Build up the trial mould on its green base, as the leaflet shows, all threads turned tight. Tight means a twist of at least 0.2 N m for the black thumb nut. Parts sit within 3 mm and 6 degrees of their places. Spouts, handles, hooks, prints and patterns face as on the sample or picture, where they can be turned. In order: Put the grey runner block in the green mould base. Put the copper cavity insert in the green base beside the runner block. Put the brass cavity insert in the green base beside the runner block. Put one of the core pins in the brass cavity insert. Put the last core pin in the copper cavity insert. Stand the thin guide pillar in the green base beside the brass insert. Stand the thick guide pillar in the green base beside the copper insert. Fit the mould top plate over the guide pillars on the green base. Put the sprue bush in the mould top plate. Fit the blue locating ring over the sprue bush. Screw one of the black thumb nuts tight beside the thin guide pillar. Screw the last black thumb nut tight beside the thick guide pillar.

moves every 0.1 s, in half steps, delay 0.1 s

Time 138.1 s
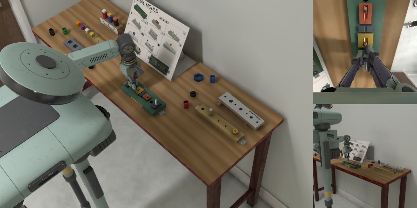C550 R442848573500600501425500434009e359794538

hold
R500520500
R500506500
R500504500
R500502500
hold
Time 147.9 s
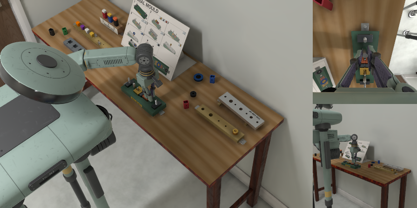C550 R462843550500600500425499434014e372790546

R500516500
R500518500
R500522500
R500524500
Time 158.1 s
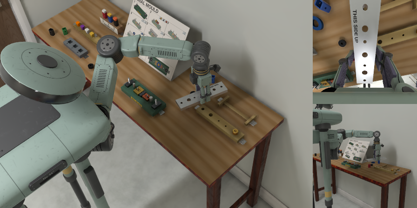C550 R515834539501600501546501411054e428775553

R407498519498430502500e408514507
R405500521498430502500e406506499
R405498521500430500500
R401498521500426500500e399490479
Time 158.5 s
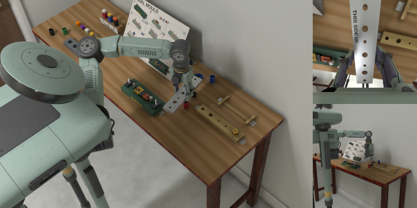C550 R498835542500600500580500440054e408775553

R405496519498428500500e405512481
R405498521498428502500e409518479
R405498521500430500500
R405498521500430500500
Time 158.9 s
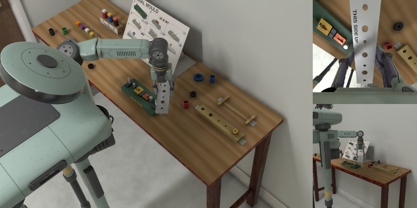C550 R478835547500600500599500489054e387776549

R403496519500428500500
R405498519498428502500
R411498519498436502500
R419498518500446502500
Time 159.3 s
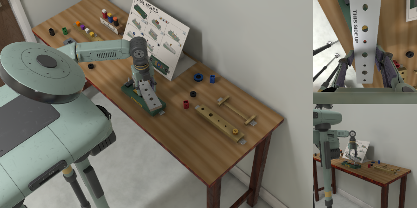C550 R455835551500600500589500545054e368773538

R433500514500462500500
R460510508500478500500
R484518505
R498514502
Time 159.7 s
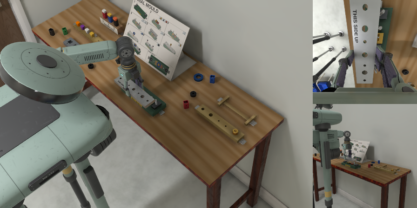C550 R444836554501600500576500565054e356773529

hold
hold
hold
hold
R508498508
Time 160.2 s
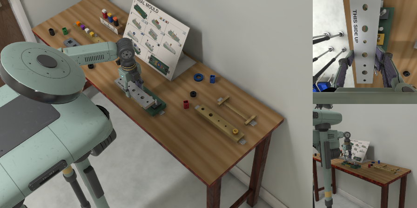C550 R444838554500600500576500565054e356773529

R519496517500498500500
R531496526
R536498530e536504532
R529500525
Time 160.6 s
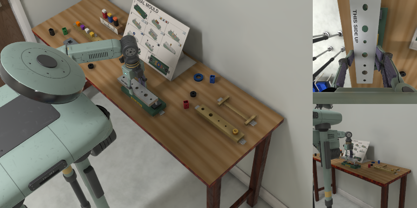C550 R447837557500600500575500566054e360773532

R519504517
R508502508
hold
hold
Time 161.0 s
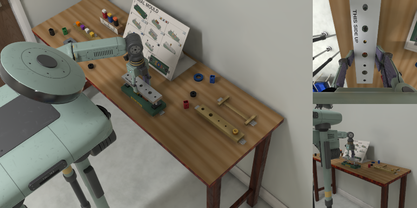C550 R452838561500600500575500566054e365774536

hold
R500498500
R502500500
R502504500
R500506500
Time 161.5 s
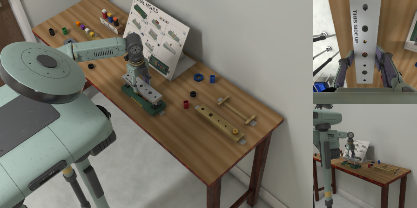C550 R452839561500600500575500566054e365774536

R498508500
R500508500
R500508498
R500508498
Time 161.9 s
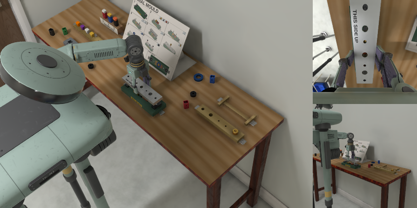C550 R452841561500600500575500566054e365775537

R500508500
R500508500
R500508500
R500508500
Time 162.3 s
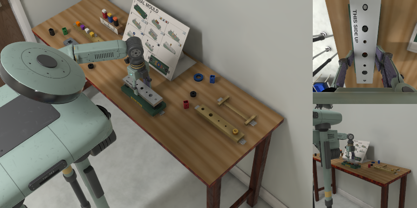C550 R452843561500600500575500566054e365776537

R500510500
R500510500
R500508498
R500506498
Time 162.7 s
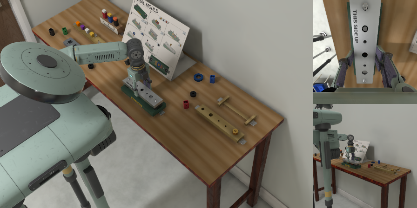C550 R452846561500600500575500566054e365777537

R500508500
R500508500
R500506500
hold
